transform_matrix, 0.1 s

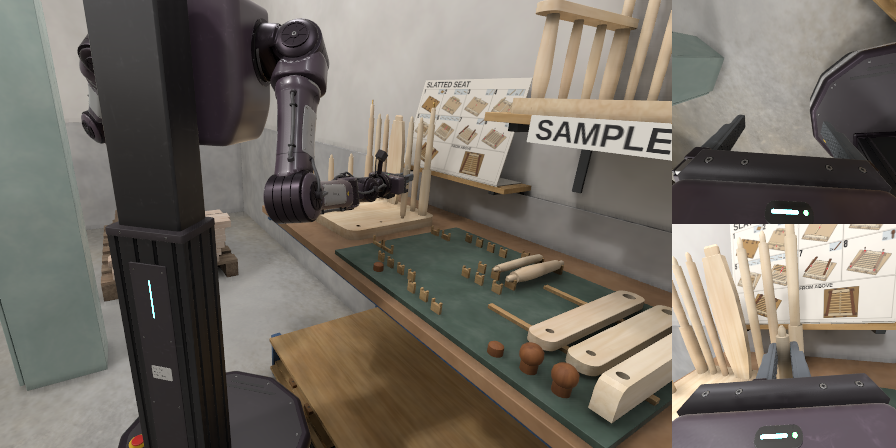R 444 -444 934, 86 -50 4, -51 -86 0, 17. L 187 270 574, -1 23 -97, -29 -93 -22, 110. Base. Camera -720 -475 1162, 93 20 -32, 22 -98 3
right matrix: -0.035 -0.505 0.862 0.444 0.021 -0.863 -0.505 -0.444 0.999 0.000 0.041 0.934; gripper: 0.017
left matrix: 0.956 -0.292 -0.007 0.187 -0.283 -0.932 0.227 0.270 -0.073 -0.216 -0.974 0.574; gripper: 0.110
base: 0.000 0.000 0.000

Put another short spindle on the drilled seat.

right matrix: -0.036 -0.506 0.862 0.444 0.021 -0.863 -0.505 -0.445 0.999 0.000 0.042 0.928; gripper: 0.000
left matrix: 0.956 -0.292 -0.007 0.188 -0.282 -0.932 0.229 0.270 -0.074 -0.217 -0.973 0.574
